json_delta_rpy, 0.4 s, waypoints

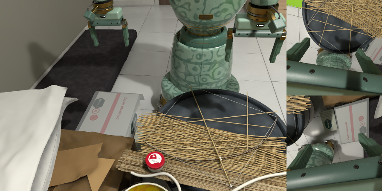R 458 -344 732, 2 1 -100, 0 -100 -1, 110. L 569 119 751, 0 0 -100, 0 -100 0, 110. Camera 1175 -36 1120, -73 -21 -65, -20 98 -9

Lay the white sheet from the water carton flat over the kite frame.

{"right": {"position": {"x": 15.1, "y": -57.3, "z": -55.3}, "rotation": {"roll": 9.0, "pitch": -12.5, "yaw": -3.9}}, "left": {"position": {"x": 0.5, "y": -0.3, "z": -0.5}}}
